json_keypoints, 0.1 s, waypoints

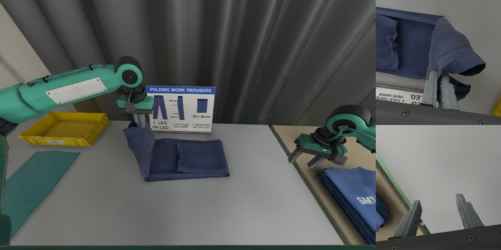R 402 -436 198, 0 0 -100, 32 95 0, 55. L 517 186 289, 0 8 -100, -1 100 8, 6. Base. Head 0 42. Camera 138 -1 630, 74 0 -67, 0 -100 0
{"right": {"points": [402.8, -436.3, 318.3, 390.5, -471.5, 198.2, 414.4, -400.4, 198.4]}, "left": {"points": [517.5, 176.1, 409.0, 517.2, 198.8, 290.4, 517.6, 173.4, 288.3]}, "base": [0.0, 0.0, 0.000], "head": [-0.001, 0.733]}

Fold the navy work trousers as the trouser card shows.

{"right": {"points": [403.3, -435.7, 319.1, 391.0, -471.0, 199.1, 414.9, -399.9, 199.2]}, "left": {"points": [517.2, 177.5, 408.1, 517.0, 200.5, 289.6, 517.3, 174.3, 287.5]}, "base": [-0.4, 0.1, 0.000], "head": [-0.007, 0.733]}
